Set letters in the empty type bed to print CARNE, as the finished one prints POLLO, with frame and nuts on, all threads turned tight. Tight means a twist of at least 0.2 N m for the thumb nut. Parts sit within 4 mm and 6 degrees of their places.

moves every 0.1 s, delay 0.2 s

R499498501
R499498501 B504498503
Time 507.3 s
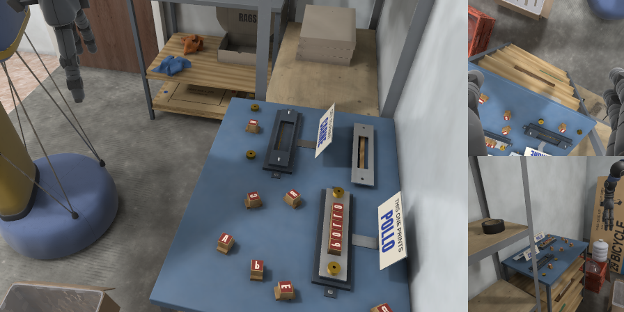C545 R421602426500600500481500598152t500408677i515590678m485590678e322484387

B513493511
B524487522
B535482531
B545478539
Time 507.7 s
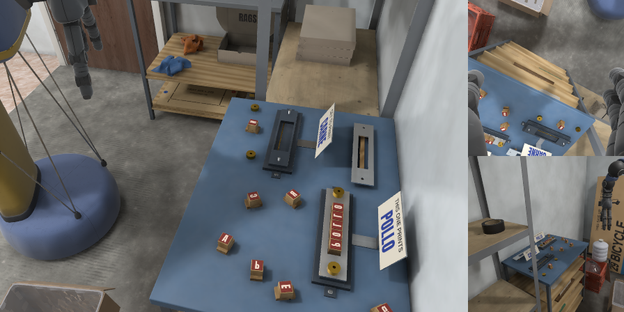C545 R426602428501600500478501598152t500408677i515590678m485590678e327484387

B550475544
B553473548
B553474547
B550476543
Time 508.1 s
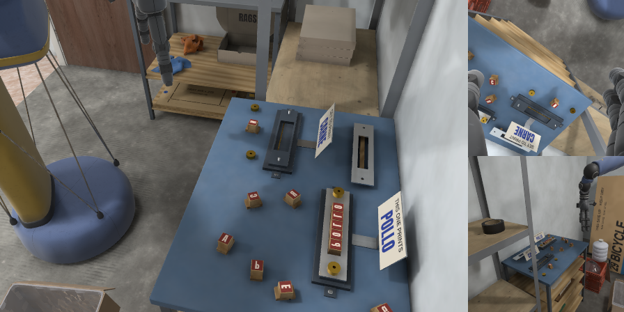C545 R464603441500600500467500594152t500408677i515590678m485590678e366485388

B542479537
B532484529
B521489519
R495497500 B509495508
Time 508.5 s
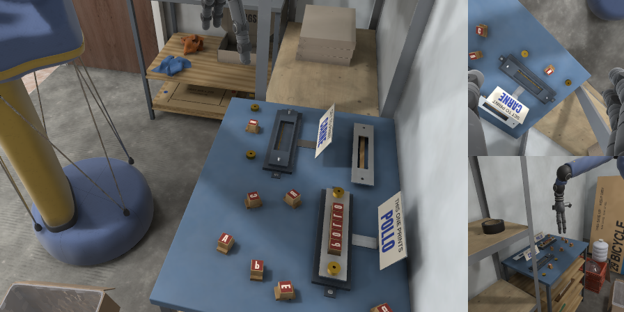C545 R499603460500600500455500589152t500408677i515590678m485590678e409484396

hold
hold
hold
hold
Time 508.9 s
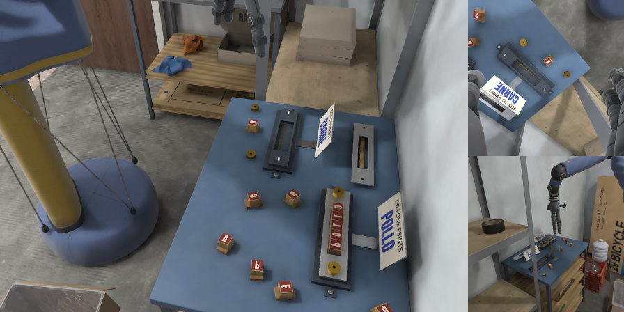C545 R503602464500600500453500588152t500408677i515590678m485590678e420484398

hold
hold
hold
R499503490500501500500t500504500i500496500m500496500
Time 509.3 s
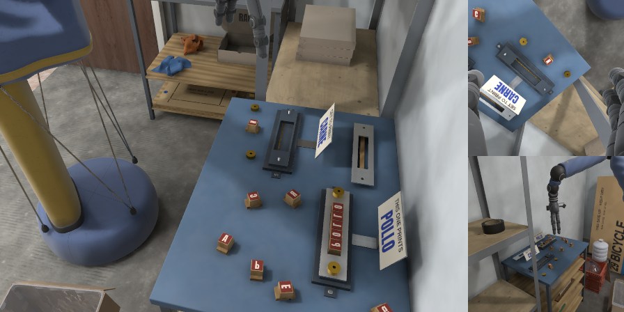C545 R504603464500600500453500588152t500408677i515590678m485590678e421484398

R502510478500503500500t500512500i500488500m500488500
R505516466500507500500
R506519459500511500500t500510499i500489499m500489499
R506520457499515500500t500508499i500490499m500490499
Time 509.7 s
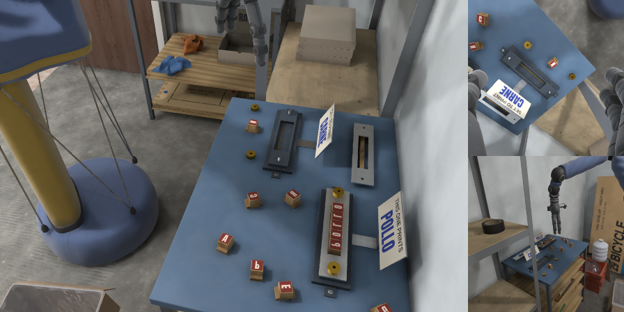C545 R505606457500600500456500590144t500416677i515582679m485582679e420486396

R505519458499518499500t500507500i500489500m500489500
R505519459499519499500t500506500i500488500m500488500
R505519459499518500500t500506500i500487500m500487500
R506519458499518500500t500507500i500488500m500488500e499510493
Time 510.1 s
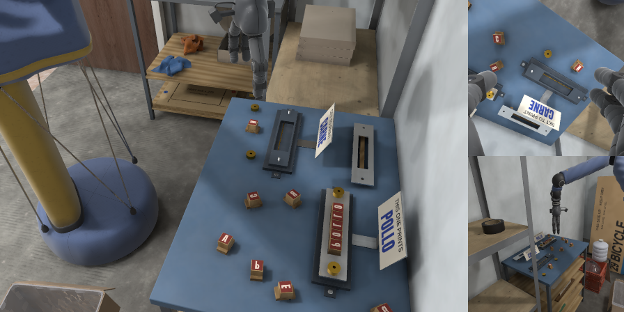C545 R508615438500600501479499598121t500426677i515569678m485569678e416493389

R506519457498519500500t500508500i500488500m500488500
R505519458498519500500t500508500i500488500m500488500
R506519458499518499500t500509500i500488500m500488500
R506519458499518499500t500509500i500488500m500488500
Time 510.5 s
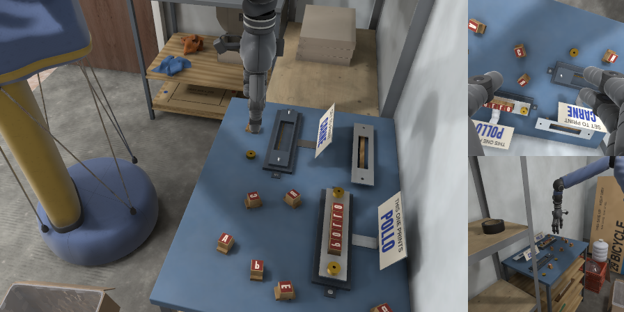C545 R512624419499600500507500600098t500434677i515555678m485555678e415498386

R506519457499519499500t500510500i500488500m500488500
R506519458499518500500t500510500i500488500m500488500
R506519459499518500500t500510500i500488500m500488500
R506519458499518499500t500512500i500495500m500495500
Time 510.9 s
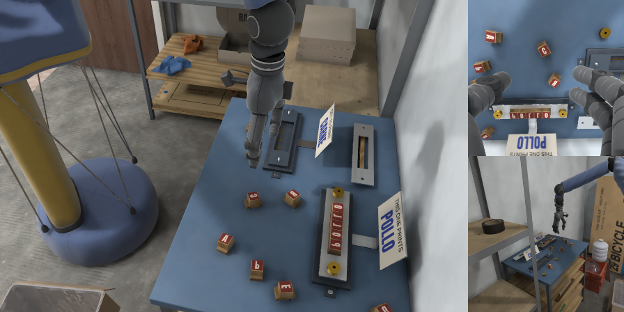C545 R515634399500600501535499594073t500445677i515541678m485541678e414504382

R505518458499518499500t500512500i500495500m500495500
R505519458499518500500t500512500
R506519458498518500500t500504500i500499500m500499500
R506519458498518500500t500507498i500492498m500492498
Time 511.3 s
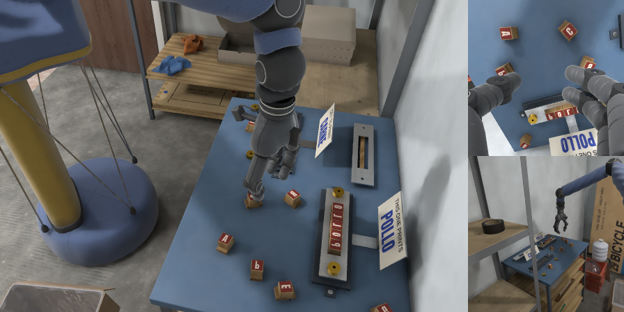C545 R518643380500600501560499580051t500459677i515533678m485533678e416511379

R506519459499519499500t500504500i500499500m500499500
R506519458499519499500t500508498i500495499m500495499
R506520459499517500500t500518495i500488497m500488497
R505524463499514500500t500502500i500499500m500499500
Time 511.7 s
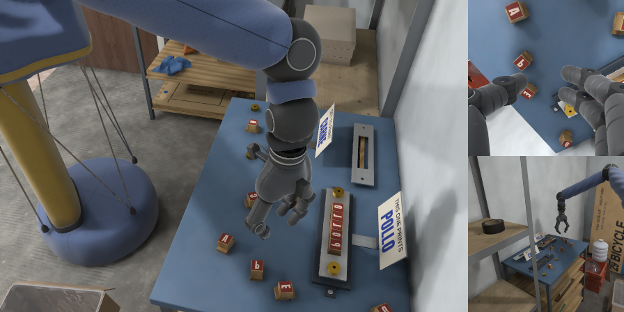C545 R521652361500600501580500560040t500466676i515528677m485528677e421520377

R504528469499511499500t500497502i500505501m500505501
R502526482499506499500
R500522494
R499512501
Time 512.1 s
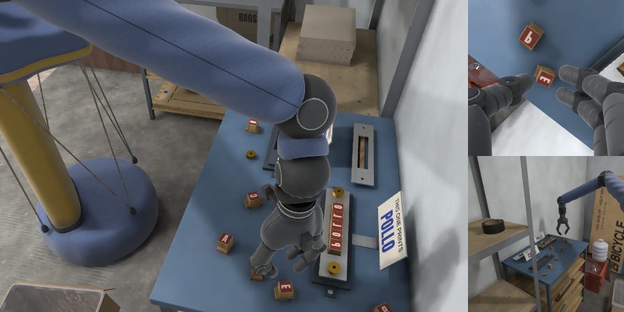C545 R524664345499600501590500543034t500471676i515527677m485527677e427530375

R498504502
hold
R499499501
hold
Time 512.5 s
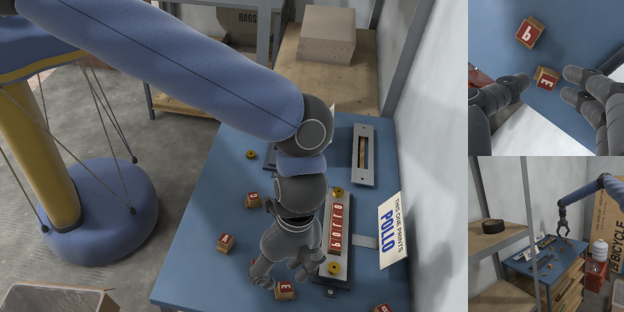C545 R524670344500600500591500542039t500469677i515530678m485530678e428534375

hold
hold
hold
R499497501
R499496502
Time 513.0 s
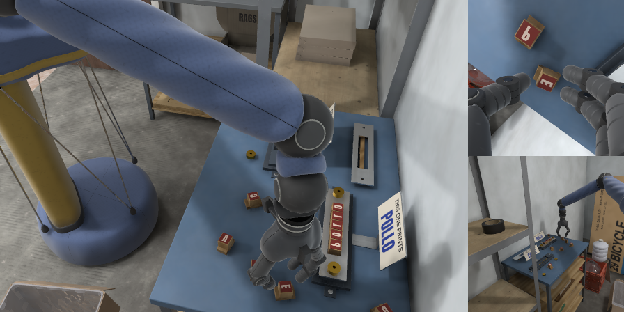C545 R524670345500600500590500543039t500469677i515530678m485530678e428534375

hold
R498497501
hold
hold
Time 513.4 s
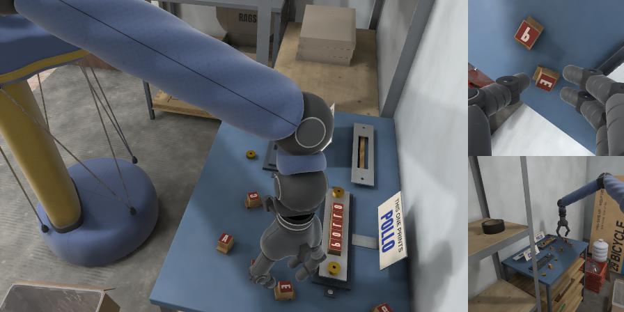C545 R524669345500600500590500543039t500469677i515530678m485530678e428534375

R499503498t500504500i500496500m500496500
R500508496500501500500t500503499i500498500m500498500
R500511497t500503500i500498500m500498500
R499511498t500503499i500499500m500499500
R498508499t500507498i500495499m500495499
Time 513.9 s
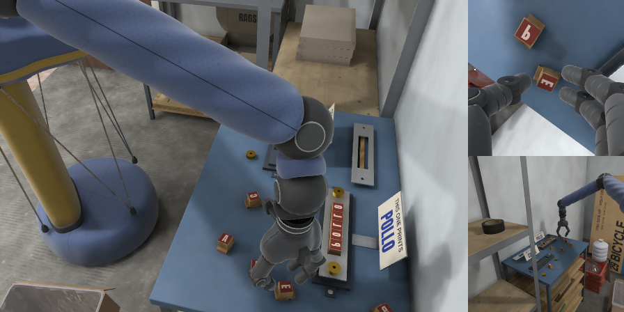C545 R524671344500600500591500542035t500471676i515528678m485528678e429535375

R498506500t500501500i500499500m500499500
Rt500504499i500496499m500496499
Rt500497502i500501501m500501501
R499498501t500501501i500498501m500498501
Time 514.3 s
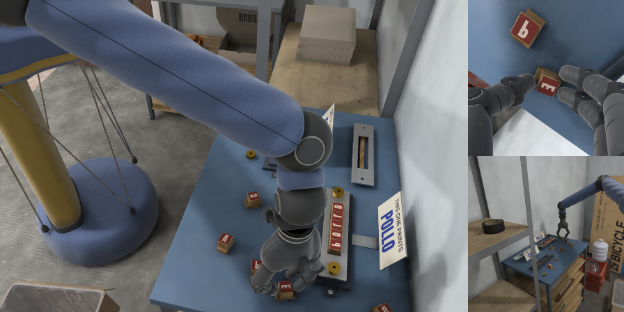C545 R524676343500600500591500542027t500476675i515526677m485526677e430538374

Rt500508501i500490501m500490501
Rt500501500i500499500m500499500
Rt500505499i500496499m500496499
Rt500508496i500496497m500494497
Rt500512496i500492497m500491497
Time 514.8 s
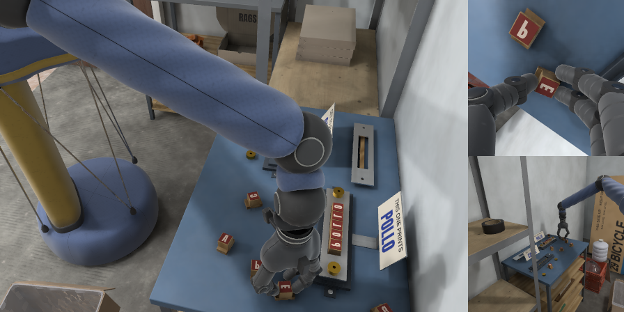C545 R524676343500600500591500542020t500478677i515520678m485522679e430538374

Rt500509497
Rm500490497
Rt500507498i500498500m500488497
Ri500498500
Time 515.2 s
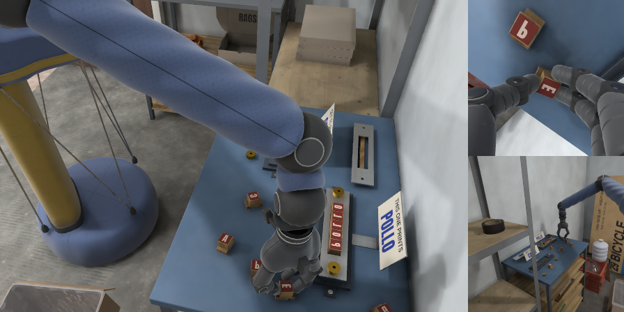C545 R524676343500600500591500542014t500482675i515515675m485523678e430538374

Rt500508497m500488496
R499496501
R499486501
R498474501
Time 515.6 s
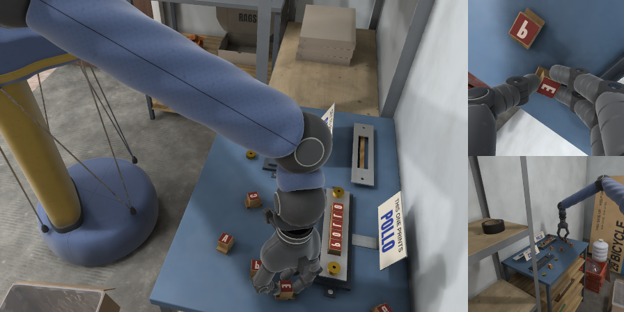C545 R524676343500600500591500542014t500481676i515513675m485522678e430538374

R498462505500497500500
R500455513500492499500
R502465529500481500500
R504480543500471500500
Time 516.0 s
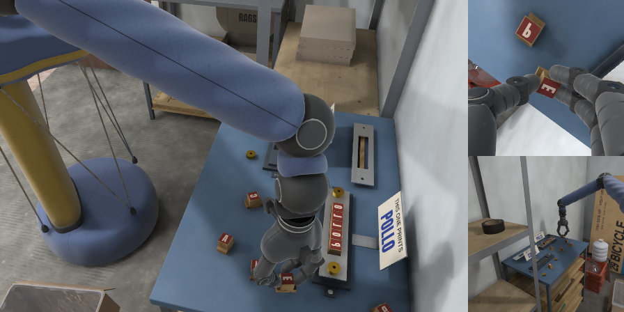C545 R524667344500600500590500543014t500481675i515513675m485522678e428532375

R505493550501466500500
R505497552501464500500
R505499552501463499500
R504498553502462499500
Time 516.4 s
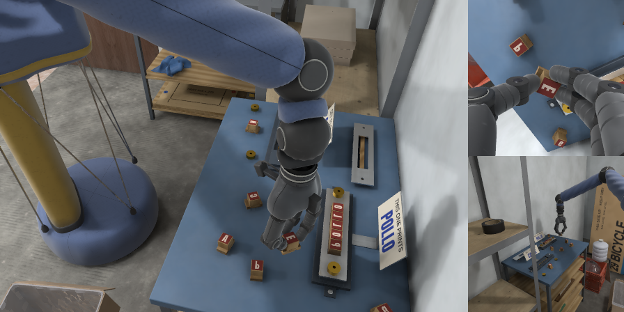C545 R526657361501600499566500575014t500481675i515513675m485522678e426523377

R504497553502462500500
R505498552502463500500
R505499552502463500500i500498499m500487496
R504499551501463499500
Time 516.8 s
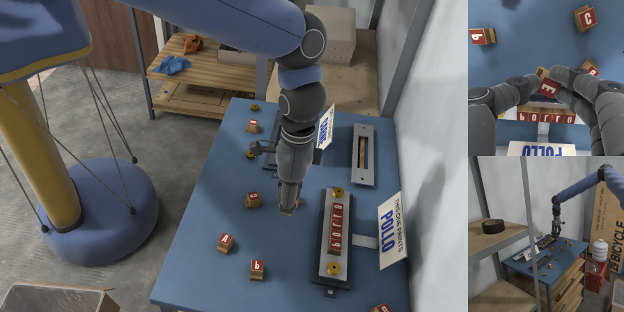C545 R529657385501600501514499599014t500481675i515513675m485522678e430519381

R504498552501463499500e520501510
R505497551502463500500e522502511
R505497552502463500500e524503512
R505498552502463500500e525505512
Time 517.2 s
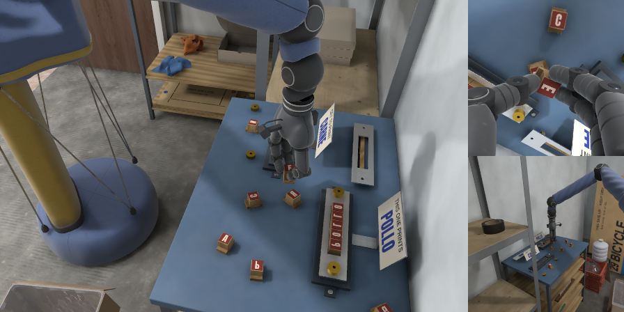C545 R532657408500600501458499591013t500481675i515513675m485522678e437518385

R504498548501465500500
R503498546501467500500e523511510
R504498544501469500500e523510511
R504498543501469500500e526501518
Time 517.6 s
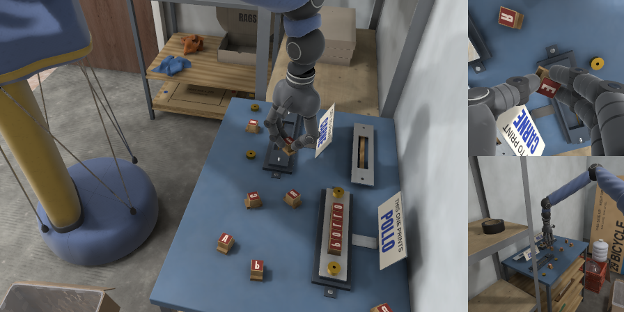C545 R534657431498600502415497553013t500481675i515513675m485522678e447518391

R504498543501470501500e527494523
R504497545501473501500e527491527
R504500546501477500500e527491529
R503508542501486500500e527498526
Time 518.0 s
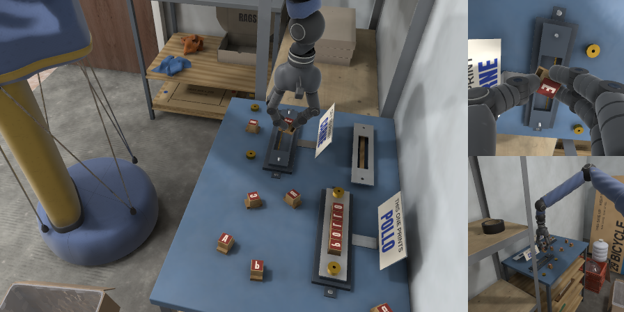C545 R537657450496600501400496508013t500481675i515513675m485522678e458517399

R503516534501495500500e525507520
R501520519e517512510
R500519505e509512502
R499512499
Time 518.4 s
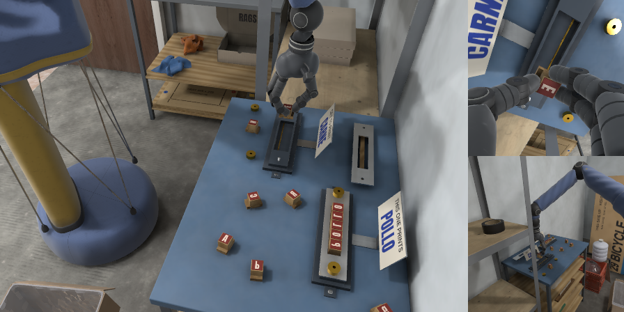C545 R539661469495600500401495484013t500481675i515513675m485522678e471514412

R499505500501500499500
R499501501
R498500500
hold
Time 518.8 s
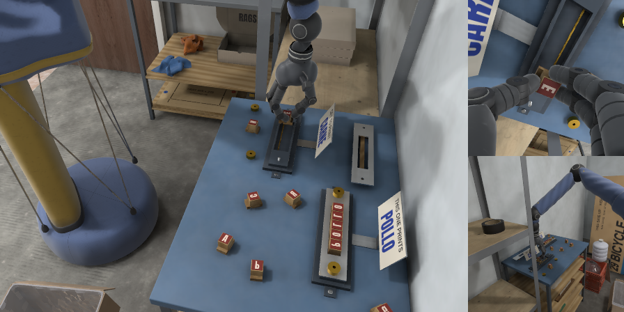C545 R539668470495600501401495484013t500481675i515513675m485522678e473517413

hold
hold
hold
hold
R498499500
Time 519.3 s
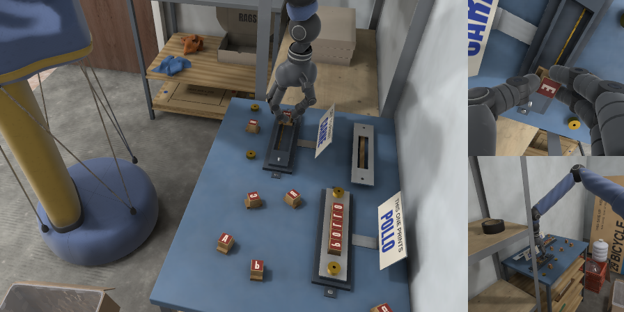C545 R539668470495600501401496484013t500481675i515513675m485522678e473518413

hold
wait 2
R500500502
R500502504
R500503505t500508498m500486495
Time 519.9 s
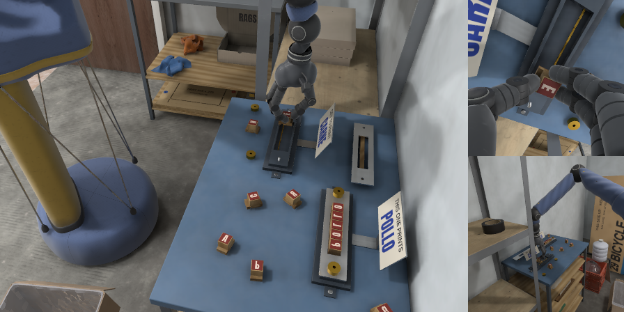C545 R539669470495600501401496484013t500481675i515513675m485522678e473518412

R501503505
R500502503
R499502501
R498503500
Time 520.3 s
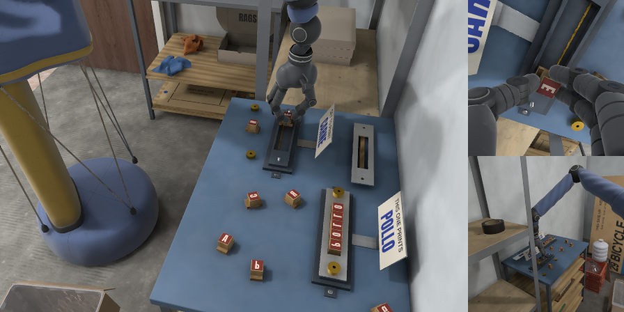C545 R540671472495600501401496484013t500481676i515512675m485522678e475518414

R498503500
R499503501
R499503501
R499504501
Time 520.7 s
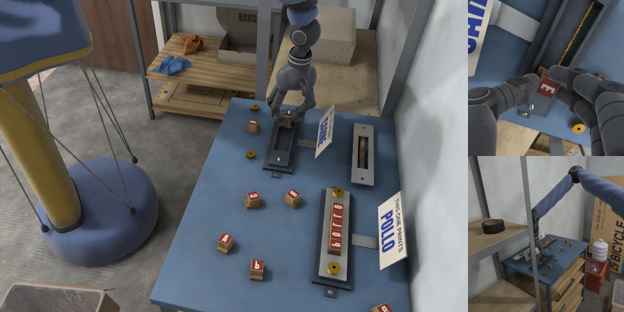C545 R540672472495600501401496484013t500481676i515512675m485521678e476519415

R498504501
Rt500511496m500489497
hold
hold
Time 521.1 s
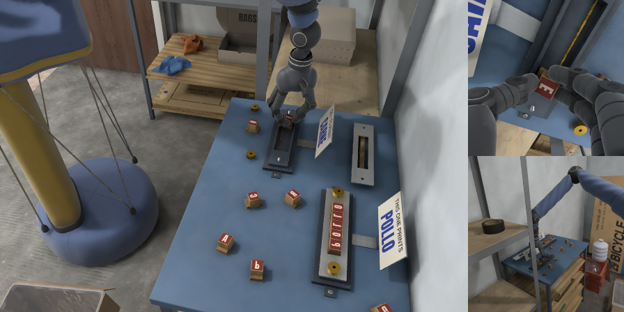C545 R540674472495600501401495484014t500479677i515512675m485520677e477520415

R498496500
R498492500
R498490501
R499490501
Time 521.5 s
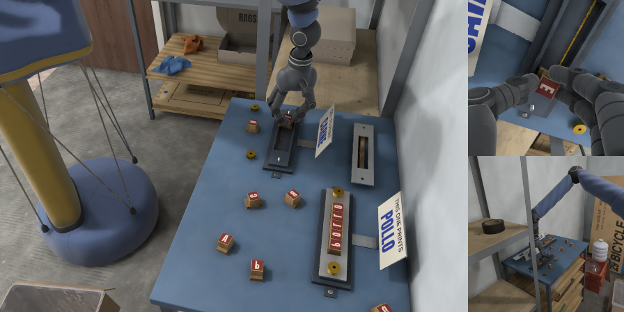C545 R540673472495600501401495484013t500481677i515512675m485522678e476520415

R499493500
hold
hold
hold
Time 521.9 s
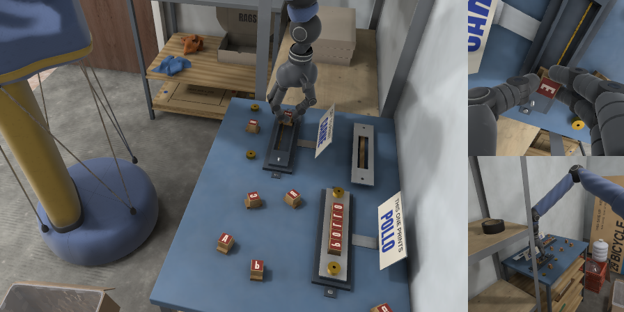C545 R540670472496600501401496484013t500481676i515512675m485522678e475518414

R497500501499501494500
R496501501498502488500
R496501500499501491500
R498502500
R499504501
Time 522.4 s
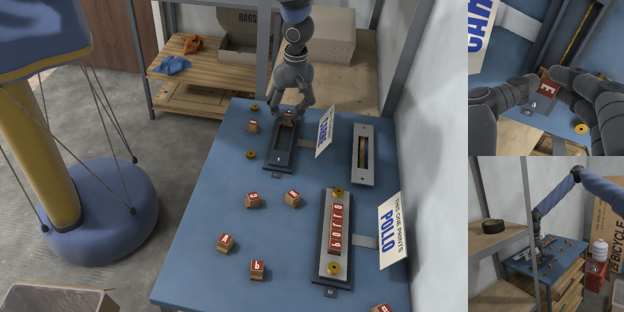C545 R540671472504600500401504486013t500481676i515512675m485522678e472519411

R500504501t500509497m500486496
R499502501
R498502501
R498502501
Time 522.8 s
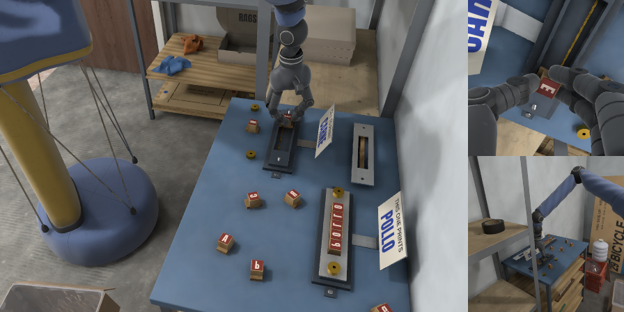C545 R540673472507600499401506486013t500481676i515512675m485522678e473520410

R499502501
hold
hold
Rt500507497i500499500m500490496
